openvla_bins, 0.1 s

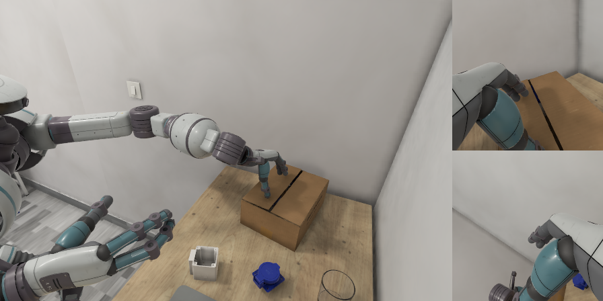R -171 112 468, 42 -50 76, 90 14 -41, 119, tips 21 -14 152, 30 130 154, 6 130 155. L 175 110 911, 38 82 43, -57 57 -58, 100, tips 21 2 154, 30 -118 155, 6 -119 155. Camera 715, 1 -86 -51

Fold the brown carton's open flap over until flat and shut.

128 128 128 128 128 128 255 128 128 128 128 128 128 128 128 128 128 129 128 128 128 128 215 128 128 128 128 128 128 128 128 128
